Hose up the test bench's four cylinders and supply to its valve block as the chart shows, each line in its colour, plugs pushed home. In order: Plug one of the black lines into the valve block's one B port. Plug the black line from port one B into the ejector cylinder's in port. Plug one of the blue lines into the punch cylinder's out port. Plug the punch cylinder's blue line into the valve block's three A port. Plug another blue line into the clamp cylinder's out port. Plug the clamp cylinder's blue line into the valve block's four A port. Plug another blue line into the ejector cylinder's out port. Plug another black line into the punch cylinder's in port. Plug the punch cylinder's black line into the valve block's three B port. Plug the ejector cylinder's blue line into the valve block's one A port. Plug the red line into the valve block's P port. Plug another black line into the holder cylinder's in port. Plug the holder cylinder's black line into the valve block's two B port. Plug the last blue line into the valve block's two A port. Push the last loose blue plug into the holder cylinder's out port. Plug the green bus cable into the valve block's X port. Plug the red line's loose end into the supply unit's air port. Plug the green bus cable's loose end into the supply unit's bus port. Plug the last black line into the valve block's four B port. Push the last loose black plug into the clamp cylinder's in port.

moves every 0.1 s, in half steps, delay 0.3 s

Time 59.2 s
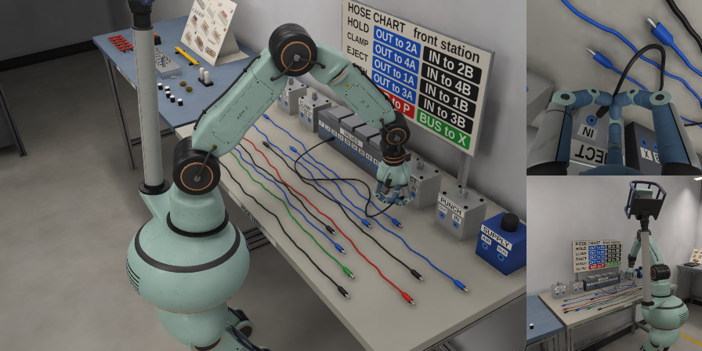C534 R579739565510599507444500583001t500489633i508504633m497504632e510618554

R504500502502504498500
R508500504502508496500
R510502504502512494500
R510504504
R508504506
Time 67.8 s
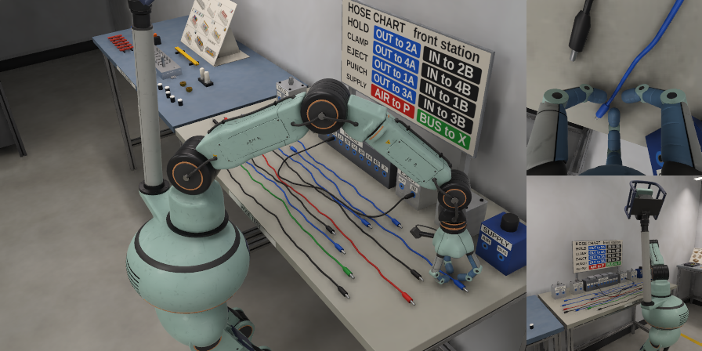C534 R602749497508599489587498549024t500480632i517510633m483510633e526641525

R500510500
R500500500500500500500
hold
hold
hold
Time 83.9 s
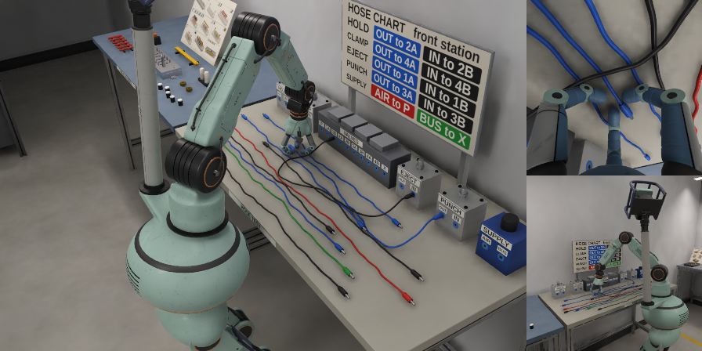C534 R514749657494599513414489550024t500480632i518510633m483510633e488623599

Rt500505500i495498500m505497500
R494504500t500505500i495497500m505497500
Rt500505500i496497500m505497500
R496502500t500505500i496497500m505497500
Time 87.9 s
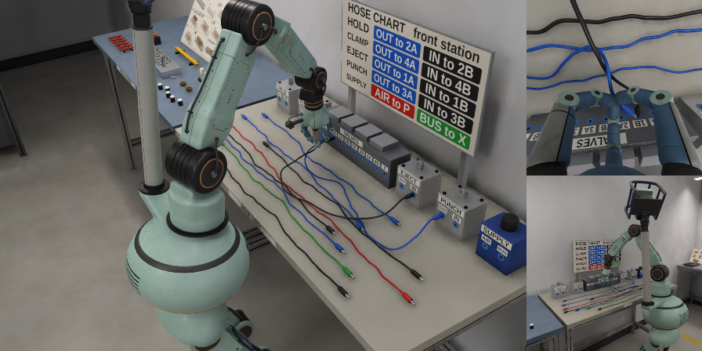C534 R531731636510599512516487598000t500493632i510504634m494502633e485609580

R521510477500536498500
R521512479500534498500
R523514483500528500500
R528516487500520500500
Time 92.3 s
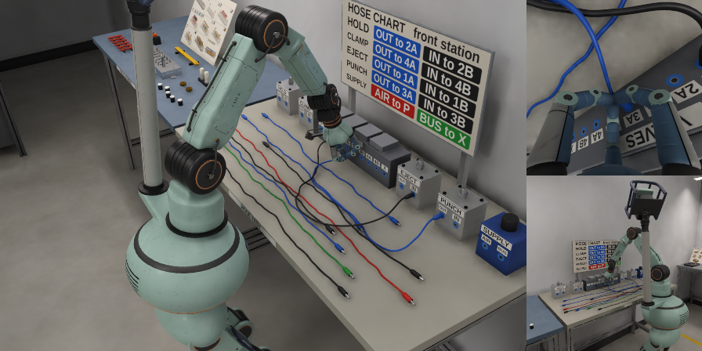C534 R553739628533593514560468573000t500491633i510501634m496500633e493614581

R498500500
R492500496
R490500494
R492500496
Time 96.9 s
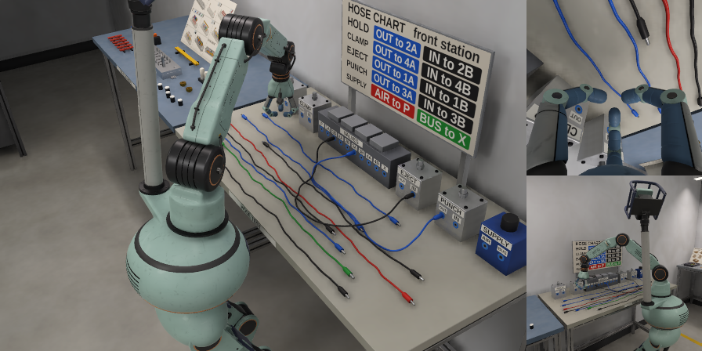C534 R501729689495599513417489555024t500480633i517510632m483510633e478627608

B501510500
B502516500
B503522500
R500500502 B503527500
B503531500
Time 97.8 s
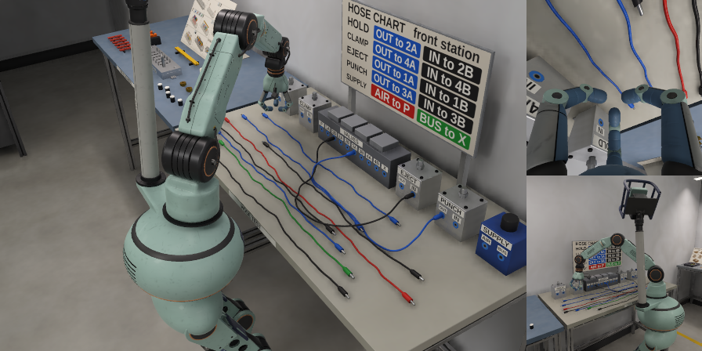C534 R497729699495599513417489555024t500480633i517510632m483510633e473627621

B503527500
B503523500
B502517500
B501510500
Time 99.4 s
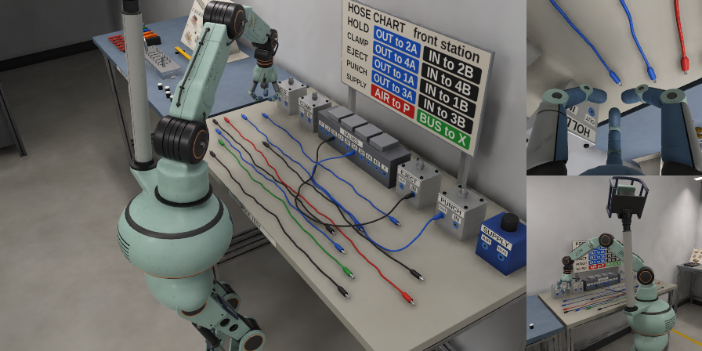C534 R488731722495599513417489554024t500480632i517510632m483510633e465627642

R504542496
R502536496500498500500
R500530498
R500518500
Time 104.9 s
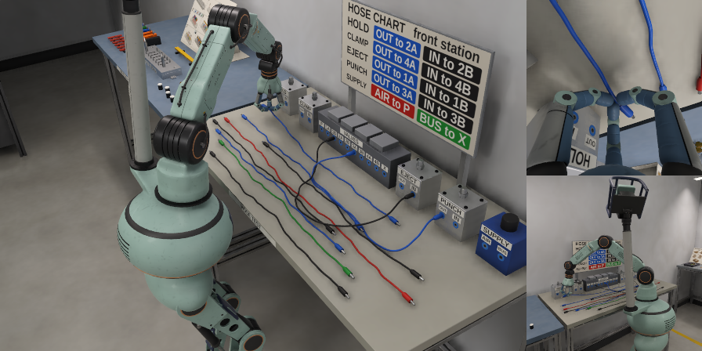C534 R491739719495599513413489548004t500490633i511506634m493503634e468630643

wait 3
R488498514500510500500t500503498i494497496m505499496
R475494527500520500500t500505497i491495494m508497494
R463492539500528500500t500506496i490494493m509496493
R456490547502536500500
R456490549502536500500
R459490545502538500500
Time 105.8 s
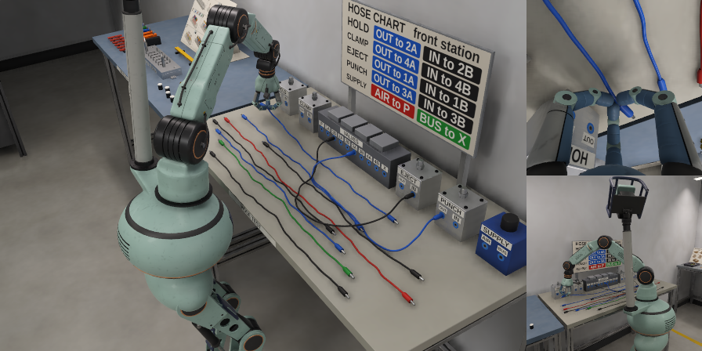C534 R488739722496599514417489554003t500491632i510506633m493503633e466631644

R465492535500538500500
R471492525502536500500
R481492515502536500500
R492494502502538500500
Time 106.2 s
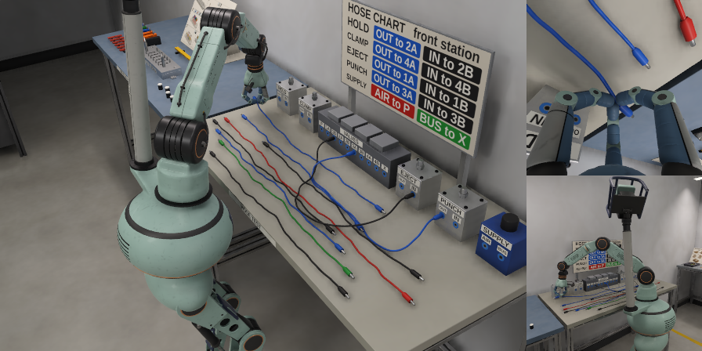C534 R479737732500599515435488575002t500491632i510505633m493502633e460633649

R498496490502538500500
R507498480500538500500
R517498471500536502500
R523500459500538502500
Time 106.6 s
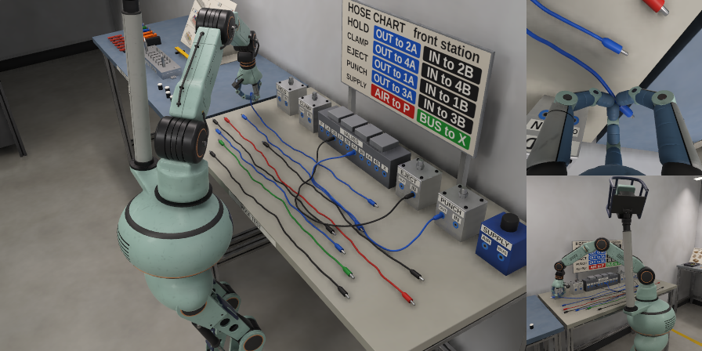C534 R474735736504599516459487590002t500491632i510505633m493502633e457634650

R528500451500538500500
R532502447500536500500
R536500445500536500500
R536500445500538500500
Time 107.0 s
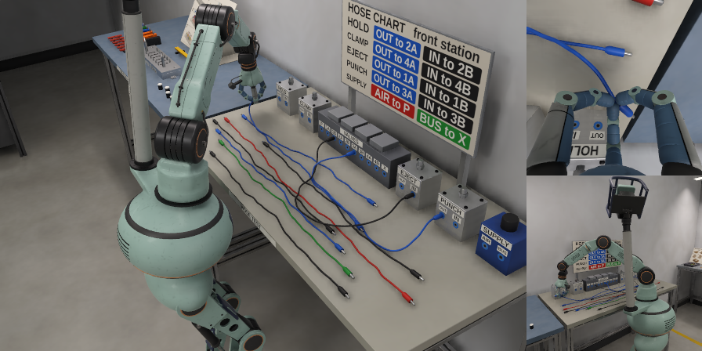C534 R478735730507599515487486598002t500491632i510505633m493502633e458629647

R534502445500538500500
R534502447500536500500
R534500445498538500500
R534500445500538500500
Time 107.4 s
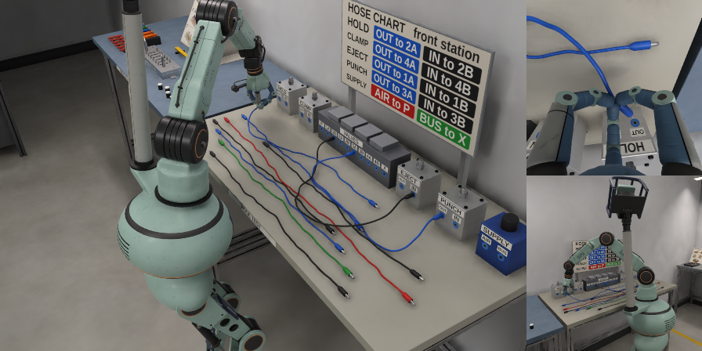C534 R484735719511599513511486598002t500492632i510505633m493502633e460624641

R536502447500536498500
R536504451498536498500
R535508463500530500500
R537512475500522500500
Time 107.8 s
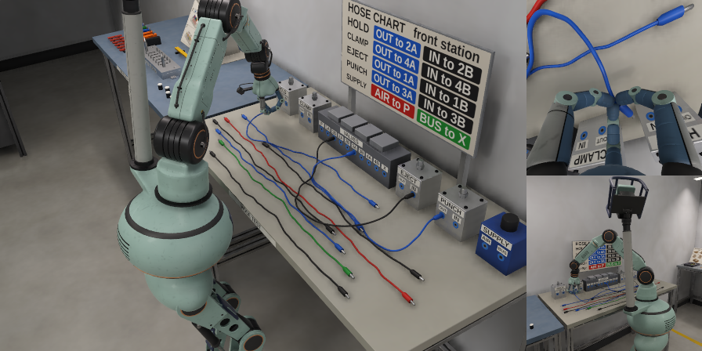C534 R493735705514599510543485589002t500492632i510505633m493502633e463619635

R538516485
R538518495
R524514499500500500500
hold
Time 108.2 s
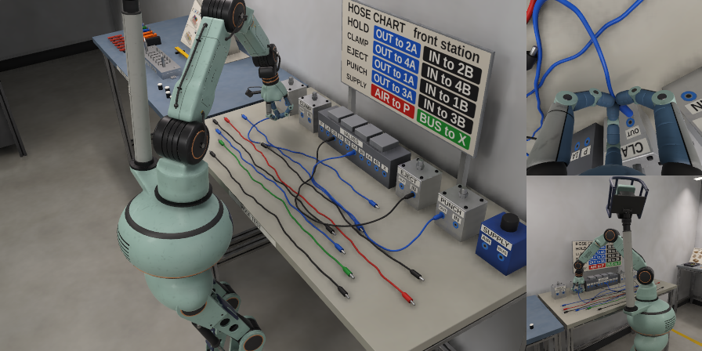C534 R501737697516599506562485577002t500492632i510505633m493502633e466619632

hold
hold
hold
hold
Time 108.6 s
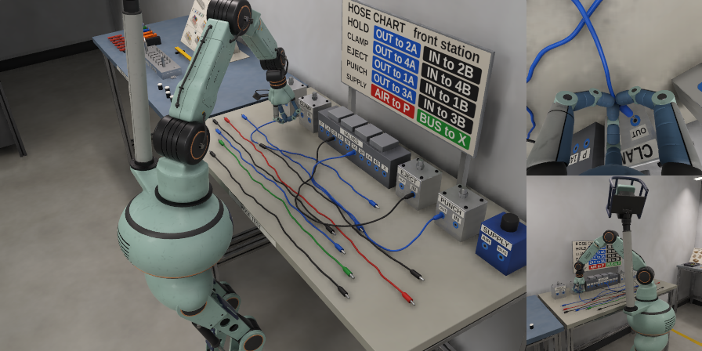C534 R507740696516599506563485577002t500492632i510505633m493502633e469621633

hold
hold
R502500500500498498500
R506498500502496496500
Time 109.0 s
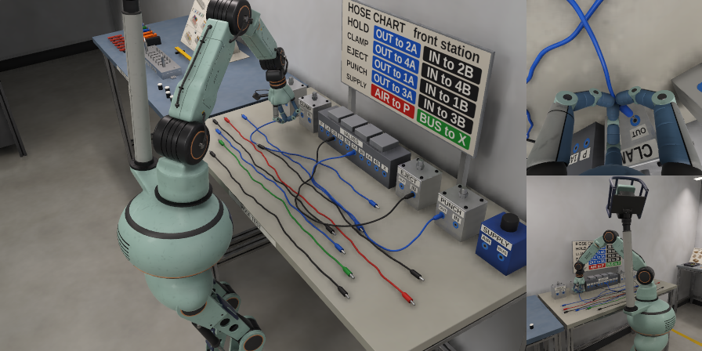C534 R507740696516599506562485577002t500492632i510505633m493502633e469621633

R510498500502494496500
R512500500502492496500
R510502502
R510504500
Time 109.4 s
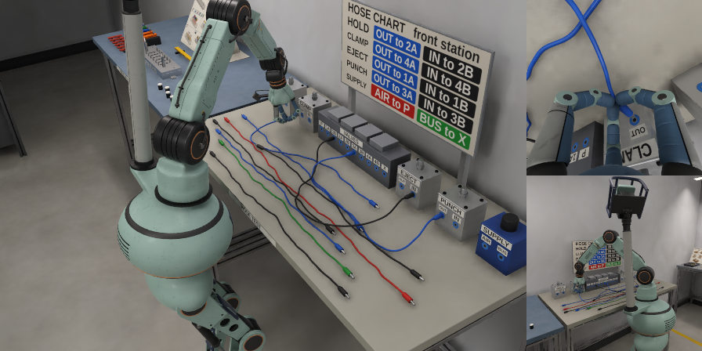C534 R507740696517598506561485577002t500492632i510505633m493502633e469621633

R510504500
R510504502
R510504502
R508500504
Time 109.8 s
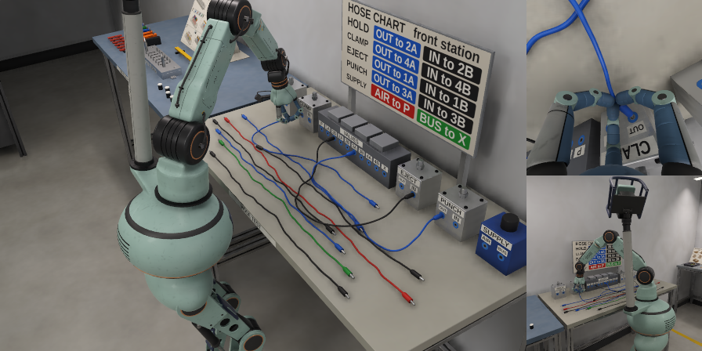C534 R509740696519598508558482580002t500492632i510505633m493502633e470621633

R508498506t500506497i489495493m510497493
R510498506t500507495i487494491m511496491
R512500506t500508494i485494489m513496490
R500500500t500510493i483493487m514495488
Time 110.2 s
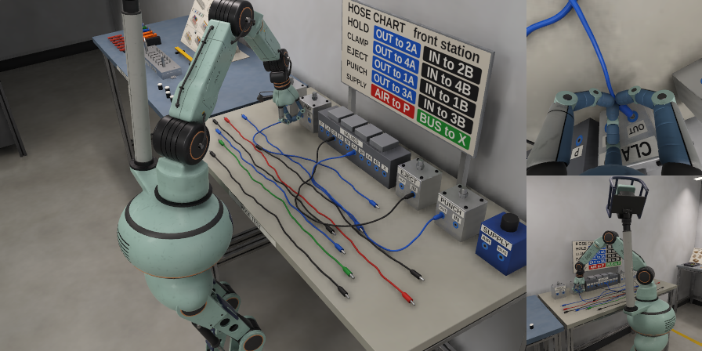C534 R511740697519598508558482580002t500492632i511504633m493501633e471622633

Rm515495488
hold
hold
hold
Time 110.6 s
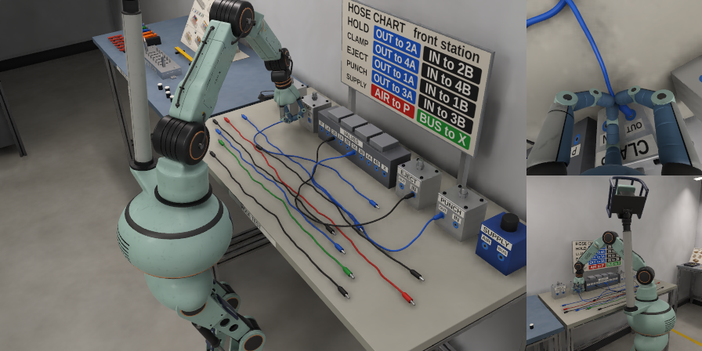C534 R512740697519598508558482580001t500492632i510504633m493501632e471622634

hold
R504502498504498492500i484492488
R508506498509496482500
R510504502511494480500i483492487
R512500506511494482500t500512491i480490484m518492484
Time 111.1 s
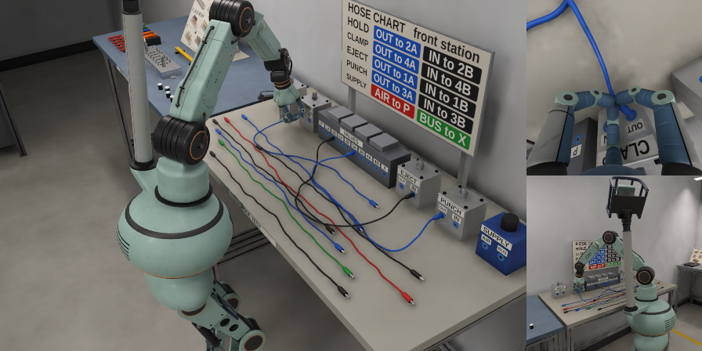C534 R512740697519598508558482580001t500492632i510504633m494501632e471622634

R514500510506496488500t500514489i478489480m520491481
R518500513t500517487i475488477m523490477
R524500515t500519485i473488474m525490474
R526500515t500521482i471488470m526489470
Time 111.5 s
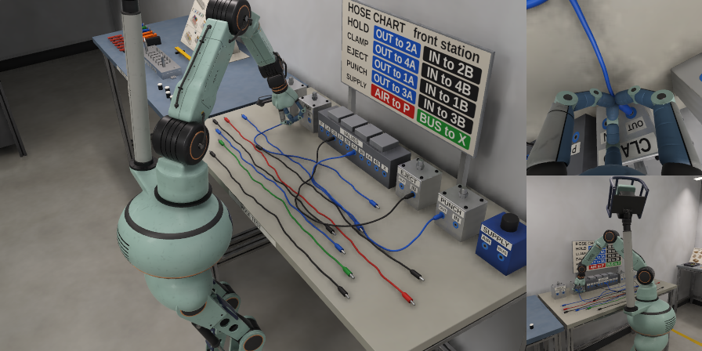C534 R514741697531594516552470580001t500492632i510503633m494500632e469620632

R527500517502500500500t500522481i470488469m527490469
R529498517
Rm527491470
R526500515
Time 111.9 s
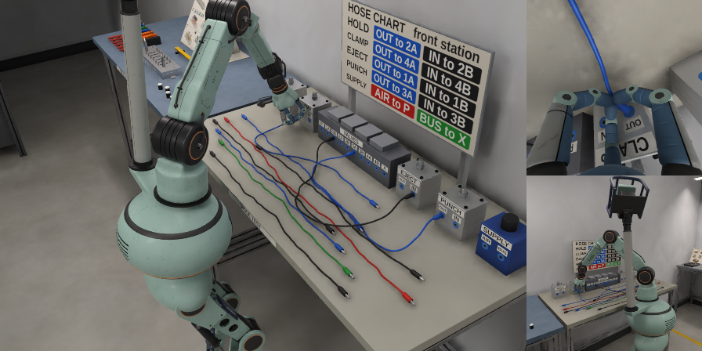C534 R515741698532593516551468580001t500491631i510500632m494498631e469621633

R516500511
R506500504
R500502500i471490470
R496502498
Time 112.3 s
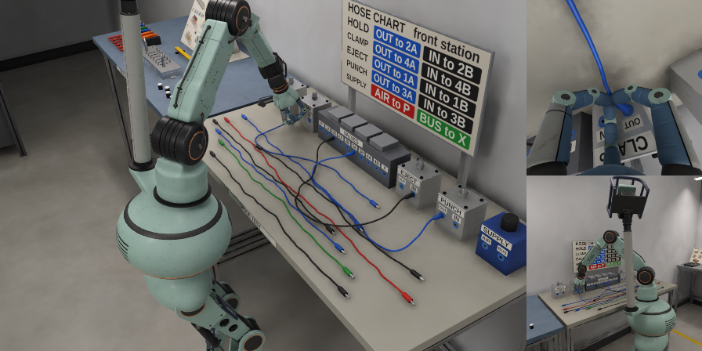C534 R515741698532593517550468580003t500490631i511498631m494496631e470621633

R498500500
hold
hold
R506498504500502500500
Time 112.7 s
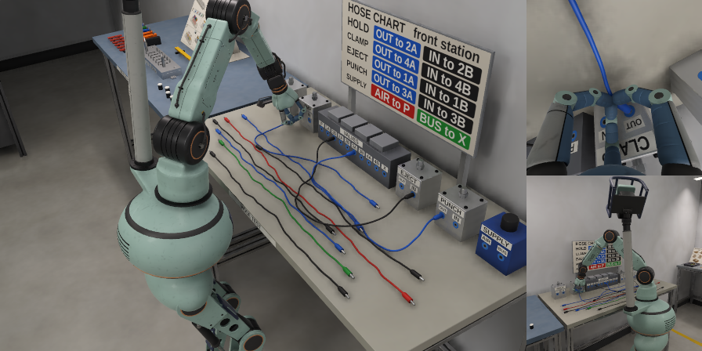C534 R514741698533593517551467580000t500491631i510500631m494498631e469620632

R508496508500504500500i471488470
R510496508500504500500
R514498508
R518500511500502500500
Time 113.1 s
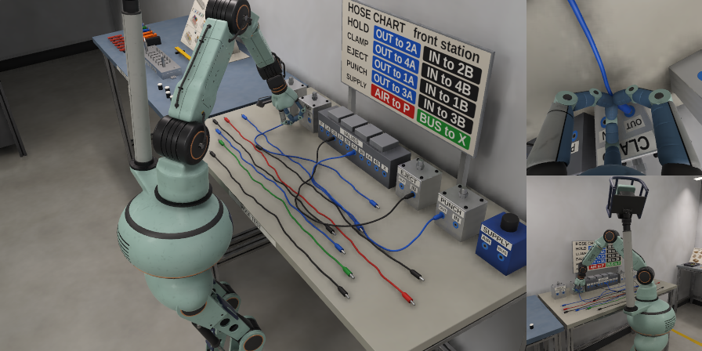C534 R514741698533593517551468579000t500492631i510501631m494499631e469620632

R522500513
R526500515
R526500515
R527500517
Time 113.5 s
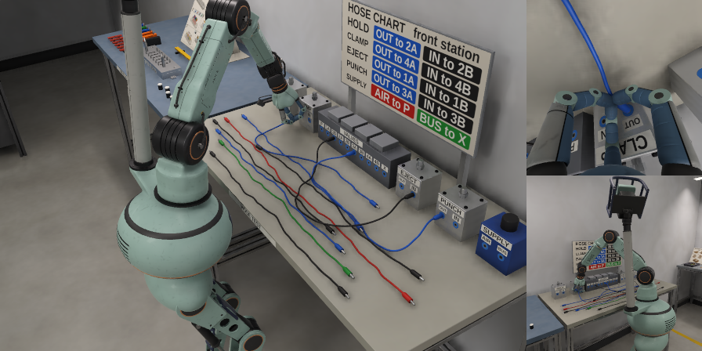C534 R515740699533593516553468579000t500492631i510500631m494498631e469621633

R529500517t500523481
R529502519
R527502521
R527500519
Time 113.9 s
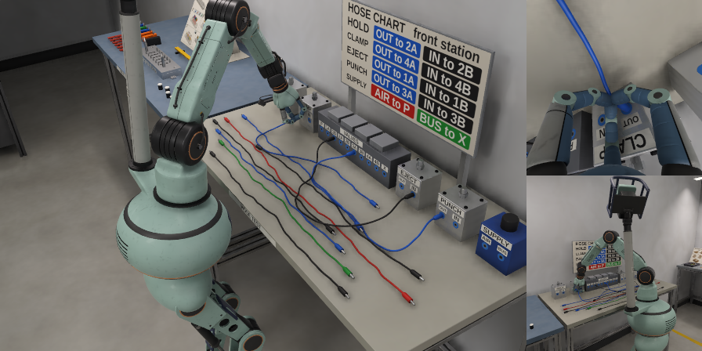C534 R516740699534593516553467578001t500490632i509498631m495497631e469622634

R530498515
R532500513m526491469
R532502513
R532504515
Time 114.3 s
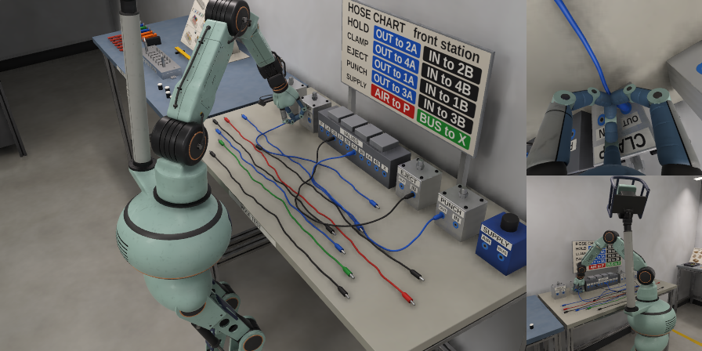C534 R516740699535592517554466577001t500489632i509497631m495497632e469622634

R529506517
R529504519
R527502519
R529502517
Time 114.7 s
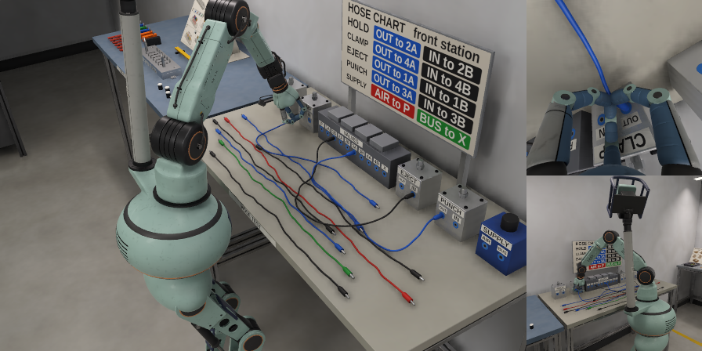C534 R516740699535592517553466577002t500489632i510497631m495497632e470622634

R528502515
R518502509
R506502502
R498502498
R494502496
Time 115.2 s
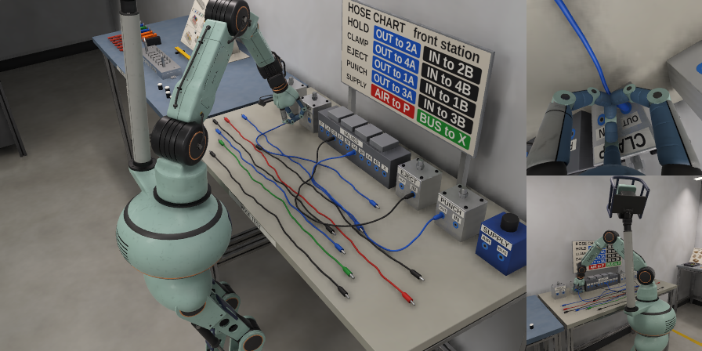C534 R516740699535592517553466577001t500489632i509497631m495497632e469622634

R496502498
Rm527489468
Rt500522480
Rm527488468
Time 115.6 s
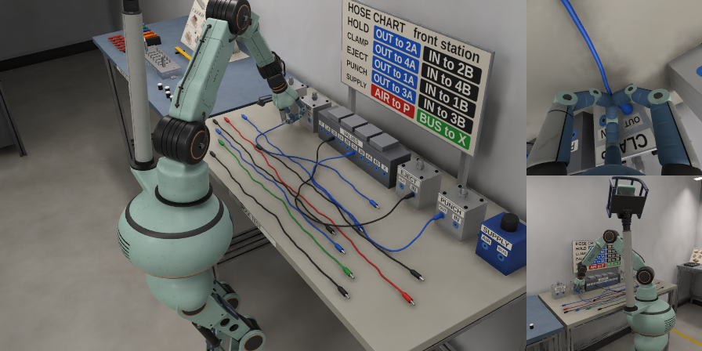C534 R515740698533593517553467578000t500492632i509500631m495499632e469620633

R500500500t500522481
Rt500515487i478493480m519492479
R498500500t500500496i494502494m503501493
R498498500t500489500i506509501m489509500
R496492498t500487502i508510502m487510502
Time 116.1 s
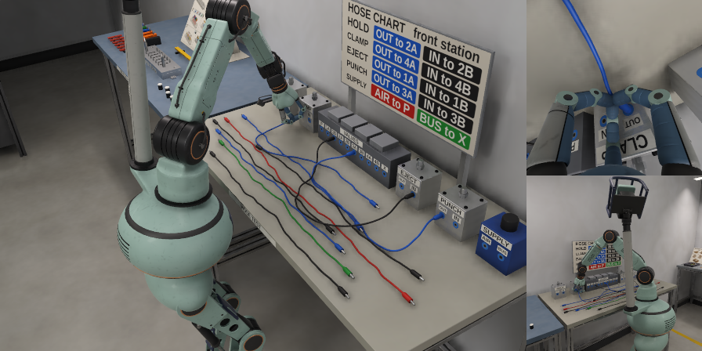C534 R514740698533593516553468578000t500492632i509500631m495500632e469620633

R490472490t500487503i507510502m487510503
R491450478t500495501i505504501m490508502
R508452448498504502500t500499500i501501500m497502500
R527470421496510506500t500502500i500499500m501499500
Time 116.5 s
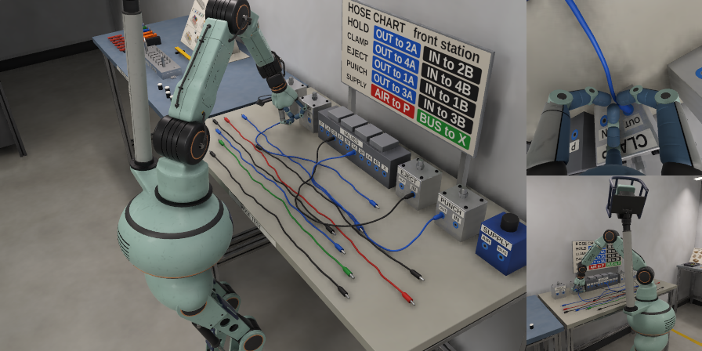C534 R514740698533593516553468578014t500484632i513507632m488506631e468620632

R539484407494510508500m503498500
R545492401494510506500
R545496403494512506500
R545498403494512506500
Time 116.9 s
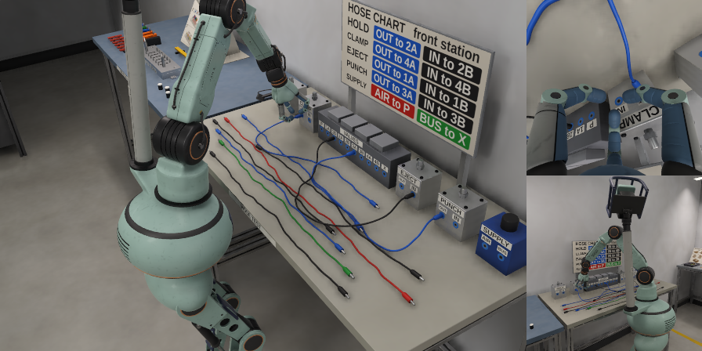C534 R515731687532594514556469577027t500479633i518511633m480512633e467612623

R547498403494512506500
R547496403494512506500
R545496403494510506500
R547498401494510506500
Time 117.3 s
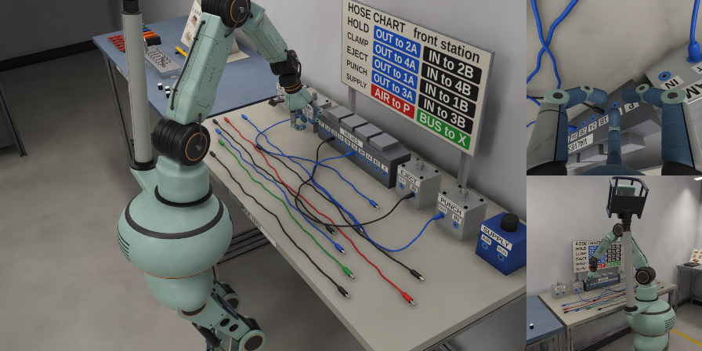C534 R525730665528596508564475573024t500480633i518510633m483510633e470608613

R547498401494512506500
R547496403494512506500
R547496403494510506500
R547498403494510506500
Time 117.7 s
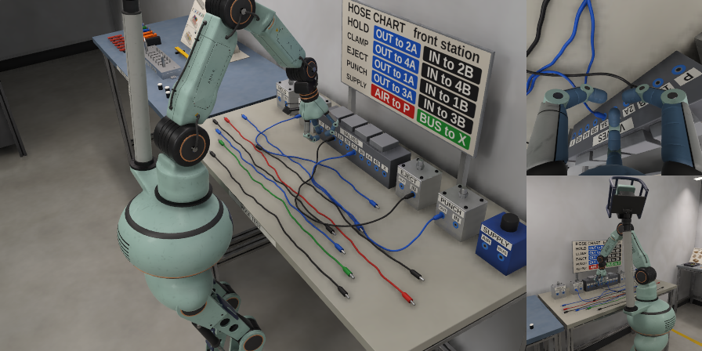C534 R536729643524597502570481569024t500480633i518510633m483510633e473606605

R547498403494512506500
R547498403494512506500
R547500401494510508500
R545500403496510506500
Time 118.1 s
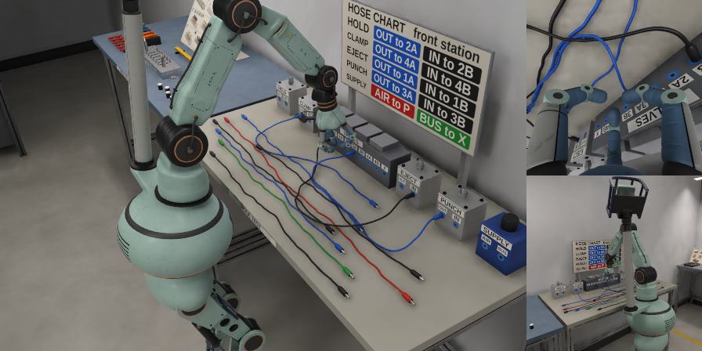C534 R546729622519598497576487563024t500480633i518510633m483510633e478607598

R547500403496512506500
R545502407496512506500
R537502423496508504500
R526500445496506504500
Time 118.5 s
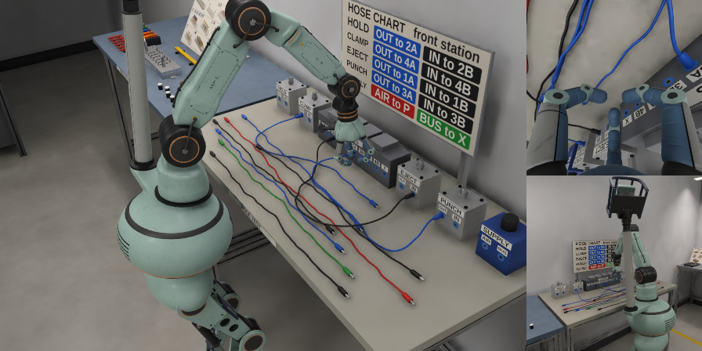C534 R557729600513599492582493557024t500480633i518510633m483510633e485609591

R513500472
R504500492
hold
hold
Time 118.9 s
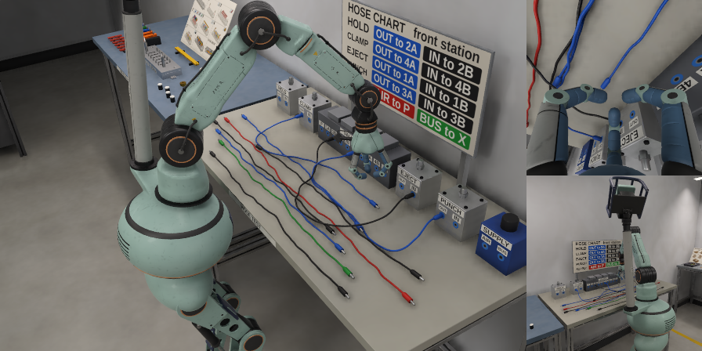C534 R565729583508599490586498551024t500480633i518510633m483510633e491613585

R500522502500502500500
R500546502500506498500
R500560502500508498500
R500562502500508498500
